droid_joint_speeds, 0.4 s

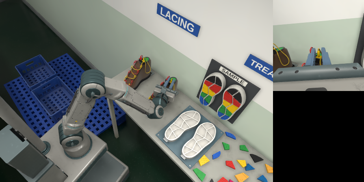R joints 34 22 -13 116 119 71 -142, 589 -273 196, 99 17 1, 17 -99 2, 17. Torso joints 358. Camera -97 -545 1034, 49 36 -79, 59 -80 0

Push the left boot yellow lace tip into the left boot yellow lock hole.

[0.10, -0.20, -0.09, 0.13, -0.19, 0.08, 0.11, 0.85, 0.000]
